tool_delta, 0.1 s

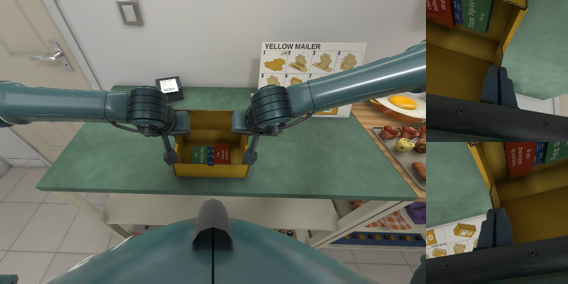R 101 359 363, 0 83 56, -100 -3 5, 2. L -110 360 363, 1 83 56, -100 4 -4, 2. Base. Head 0 48. Camera 520, 0 74 67, 100 0 0

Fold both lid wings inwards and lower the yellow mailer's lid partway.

R525496509498479501498 L522505509501478499498 B500500500 E500499
